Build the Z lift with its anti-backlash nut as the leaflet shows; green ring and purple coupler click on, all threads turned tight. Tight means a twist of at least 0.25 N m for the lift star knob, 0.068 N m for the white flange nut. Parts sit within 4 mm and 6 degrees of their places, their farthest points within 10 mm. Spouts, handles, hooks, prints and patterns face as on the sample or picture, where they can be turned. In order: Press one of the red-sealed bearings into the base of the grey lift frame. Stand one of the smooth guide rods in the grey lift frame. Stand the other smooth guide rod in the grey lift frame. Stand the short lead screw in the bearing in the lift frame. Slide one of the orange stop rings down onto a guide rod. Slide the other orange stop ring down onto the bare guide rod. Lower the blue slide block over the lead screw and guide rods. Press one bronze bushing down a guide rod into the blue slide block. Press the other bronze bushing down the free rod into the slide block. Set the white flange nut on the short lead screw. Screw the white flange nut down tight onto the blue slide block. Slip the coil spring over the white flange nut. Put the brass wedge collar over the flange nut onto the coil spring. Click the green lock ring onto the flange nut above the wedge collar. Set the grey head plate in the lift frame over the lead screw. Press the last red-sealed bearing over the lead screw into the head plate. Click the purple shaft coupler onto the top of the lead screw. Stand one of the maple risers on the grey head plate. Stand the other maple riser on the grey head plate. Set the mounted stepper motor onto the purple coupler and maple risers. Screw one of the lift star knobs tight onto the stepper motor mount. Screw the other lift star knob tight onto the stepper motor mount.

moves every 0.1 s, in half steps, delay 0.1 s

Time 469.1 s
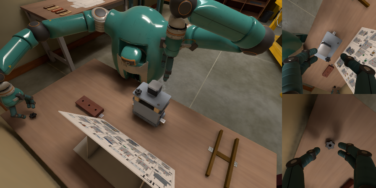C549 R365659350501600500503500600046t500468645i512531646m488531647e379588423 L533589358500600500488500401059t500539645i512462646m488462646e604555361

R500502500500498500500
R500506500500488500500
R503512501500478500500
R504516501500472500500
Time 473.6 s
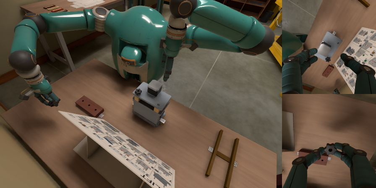C549 R407637349500600500404500529022t500481645i512521646m488519647e382578420 L533589358500600500488500401059t500539645i512462646m488462646e604555361

R571458497500450500500
R563466498502456499500
R547474500502466499500
R525484499500482500500
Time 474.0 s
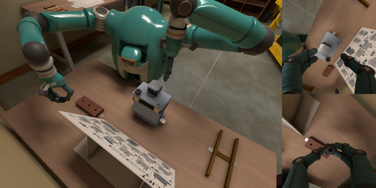C549 R423628349500600500400500492022t500481645i512521646m488519647e386574414 L534589358500600500488500401059t500539645i512462646m488462646e604555361

R508496499
hold
hold
B500501500
B499504500
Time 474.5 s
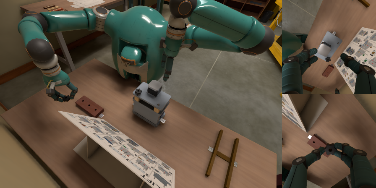C549 R427626348500600500401500484022t500481645i512521646m488519647e388574412 L533589358500600500488500401059t500539645i512462646m488462646e604555361

B497509500
B495514500
B493519500
B492523500
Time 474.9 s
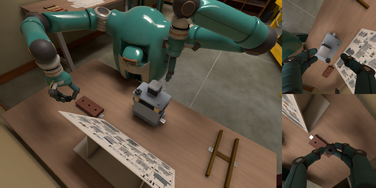C549 R431626348500600500401500484022t500481645i512521646m488519647e394574412 L538589358500600500488500401059t500539645i512462646m488462646e610555361

B492526500
B491529500
B489531500
B488534500
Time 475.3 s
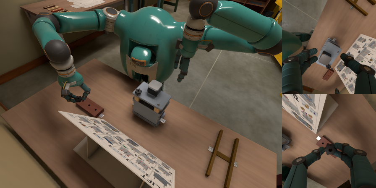C549 R442626348500600500401500484022t500481645i512521646m488519647e403574412 L549589357500600500488500401059t500539645i512462646m488462646e619555361

B488536500
B488536499
B488536499
B488536500
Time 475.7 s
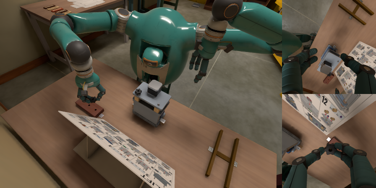C549 R461626348500600500401500484022t500481645i512521646m488519647e424574412 L568589357500600500488500401059t500539645i512462646m488462646e640555360

B488536500
B488534500
B489532500
R498500501 B490529500
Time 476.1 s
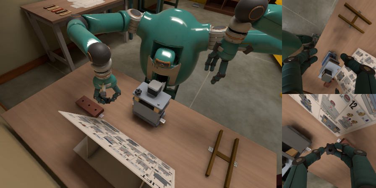C549 R477626347500600500401500484022t500481645i512521646m488519647e440574411 L584589357500600500488500401059t500539645i512462646m488462646e656555360

B492526500
B493523500
B494519500
B495515500
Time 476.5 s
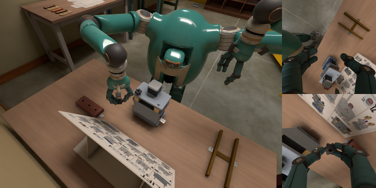C549 R489626347500600500401500484022t500481645i512521646m488519647e451574411 L596589356499600500488500401059t500539645i512462646m488462646e667555359

B496510500
B498506500
hold
hold
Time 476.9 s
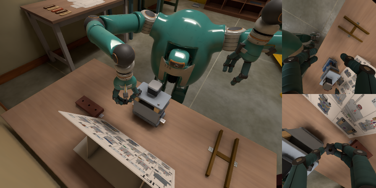C549 R493626347500600500401500484022t500481645i512521646m488519647e454574411 L600589356499600500488500401059t500539645i512462646m488462646e670555359

hold
hold
hold
hold
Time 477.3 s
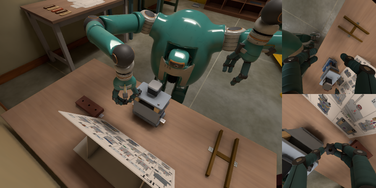C549 R493626347500600500401500484022t500481645i512521646m488519647e454574411 L600589356500600500488500401059t500539645i512462646m488462646e670555359

hold
hold
R519490499500488500500
R538478499500474500500
R555468499500462500500
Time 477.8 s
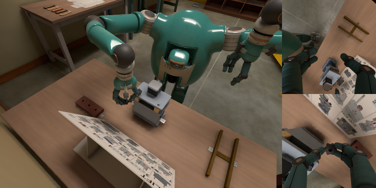C549 R495625347500600500402500478022t500481645i512521646m488519647e456573409 L600589356500600500488500401059t500539645i512462646m488462646e670555359

R565464498500454500500
R570462498500452500500
R570462498500452500500t500511496i500490497m500489496
R570462498500454500500
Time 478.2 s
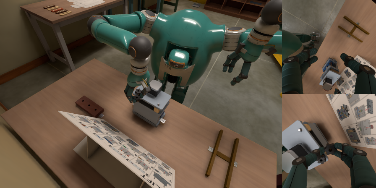C549 R510617346500600500416500446022t500481645i512521646m488519647e463569402 L600589356500600500488500401059t500539645i512462646m488462646e670555359

R570466498500454500500
R571482497500452500500
R569502496500454500500
R546522498500462500500
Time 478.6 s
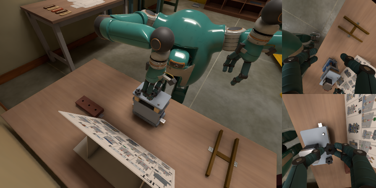C549 R524611346500600500437500423022t500481645i512521646m488519646e471567397 L600589356500600500488500401059t500539645i512462646m488462646e670555359

R521532499500472500500
R506526500500484500500
hold
hold
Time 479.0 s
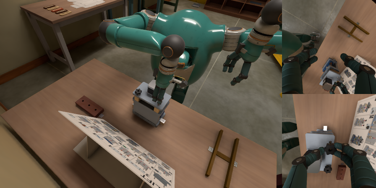C549 R530617346500600500456500410022t500481645i512521646m488519646e474570394 L600589356500600500488500401059t500539645i512462646m488462646e670555359

hold
R499510498
R499520496
R501524497
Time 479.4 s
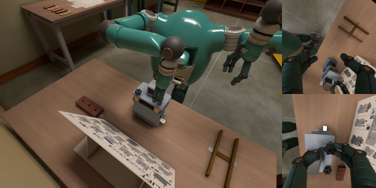C549 R530619345500600500455500411022t500481645i512521646m488519646e474571394 L600589356500600500488500401059t500539645i512462646m488462646e670555359

R501520497
hold
hold
R500500500
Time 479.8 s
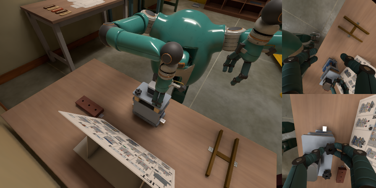C549 R530621345500600500455500411022t500481645i512521646m488519646e474573393 L600589356500600500488500401059t500539645i512462646m488462646e670555359

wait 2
R500504500
R500508500
R500510500
R500510500
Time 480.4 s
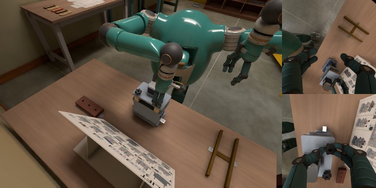C549 R530623345500600500455500411022t500481645i512521646m488519646e474574393 L600589356500600500488500401059t500539645i512462646m488462646e670555359

R499510498
R500500500m500492498
hold
hold
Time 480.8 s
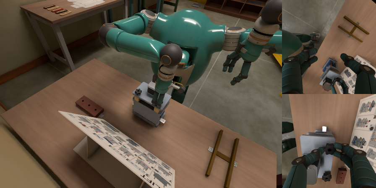C549 R530623345500600500455500411022t500480645i512520646m488518646e474574393 L600589356500600500488500401059t500539645i512462646m488462646e670555359

hold
hold
hold
R499502498500544500500
R499502498500586500500
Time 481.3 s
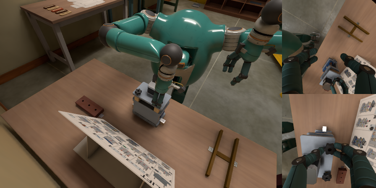C549 R530623345500600500452500413022t500480645i512520646m488518646e474574393 L600589356500600500488500401059t500539645i512462646m488462646e670555359

R499502498499602498500
R499502496499596498500
R499498496500560500500
R499494498500522500500
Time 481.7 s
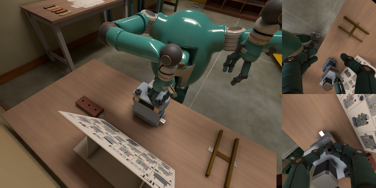C549 R531623345500600500407500464022t500480645i512519645m488517646e474573394 L600589356500600500488500401059t500539645i512462646m488462646e670555359

hold
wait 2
R499496498500500500500
Rt500510497i500494498m500495498
Rt500504499i500498499m500498499
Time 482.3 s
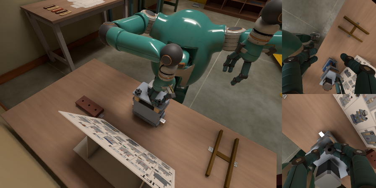C549 R531623345500600500405500468022t500479646i512519646m488517646e474572393 L600589356500600500488500401059t500539645i512462646m488462646e670555359

Rt500499500i500501500m500501500
R499496498t500498500i500502500m500502500
Rt500497499i500503500m500503500
Rt500497499i500505500m500504500
Rt500488499i500513500m500513500
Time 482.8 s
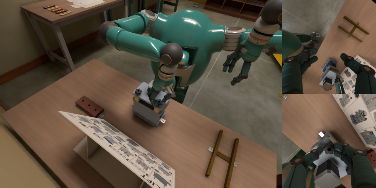C549 R531622344500600500405500468028t500476646i512522646m488520646e474572394 L600589356500600500488500401059t500539645i512462646m488462646e670555359

Rt500488500i500511501m500514501
Rt500491500i500509500
Ri500504500m500506500
Rt500499500i500502500
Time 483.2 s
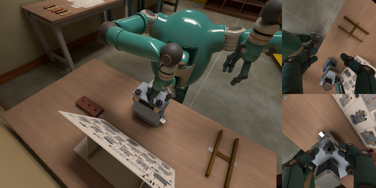C549 R531622345500600500405500468053t500464645i512534646m488534647e474572393 L600589356500600500488500401059t500539645i512462646m488462646e670555359

hold
R494500502
R469506515
R449510523
R463506509
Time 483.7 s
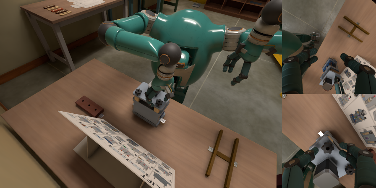C549 R526623347500600500405500468054t500464645i512535646m488535646e469573397 L600589356500600500488500401059t500539645i512462646m488462646e670555359

R491502488
R512500474
R519500470t500502500
R509500465t500504500
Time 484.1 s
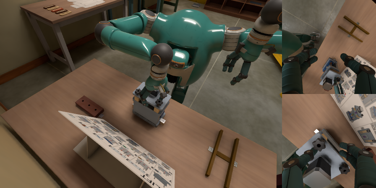C549 R525624345501600500405501468058t500460646i512535646m488535646e471573395 L600589356500600500488500401059t500539645i512462646m488462646e670555359

R498500465t500505500
R485500469t500507499
R473500474t500509499
R461500476t500510499
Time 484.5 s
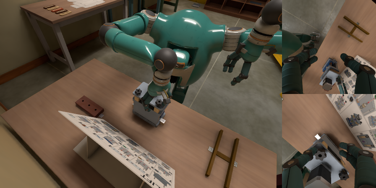C549 R525624339501600500405501468059t500458646i512535646m488535646e474573393 L600589356500600500488500401059t500539645i512462646m488462646e670555359

R453500481t500511499
R448500504
R453500530t500499500
R479500548t500496500
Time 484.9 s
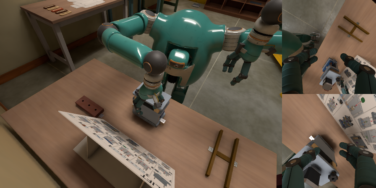C549 R516624336500600500405500468049t500469645i512535646m488535646e471574395 L600589356500600500488500401059t500539645i512462646m488462646e670555359

R507500553
R531500538t500497500
R542500517
R544500503
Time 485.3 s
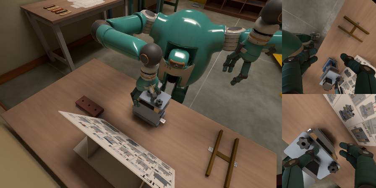C549 R517624346500600500405500468052t500465645i512535646m488535646e466573399 L600589356500600500488500401059t500539645i512462646m488462646e670555359

R540500494t500497501
R534500481t500496501
R525498470t500497501
R512500462
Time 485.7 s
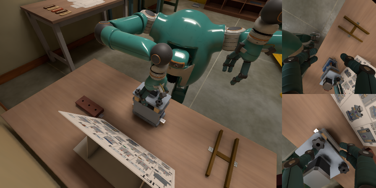C549 R525623345500600500406500467057t500461646i512535646m488535646e471573395 L600589356500600500488500401059t500539645i512462646m488462646e670555359

R499500462t500503500
R484500468t500505500
R473500474
R461500474t500508499
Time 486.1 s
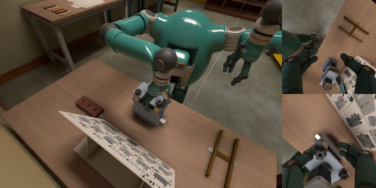C549 R525623338501600500405501468060t500458646i512535646m488535646e474573393 L600589356500600500488500401059t500539645i512462646m488462646e670555359

R452500479t500510499
R446500503t500508499
R453500528t500502499
R479500548t500498500
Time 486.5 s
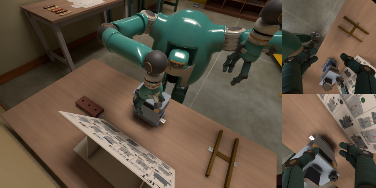C549 R514624337500600500405500468051t500467645i512535646m488535646e468574397 L600589356500600500488500401059t500539645i512462646m488462646e670555359

R503500554
R509500535
hold
R500502500t500499500
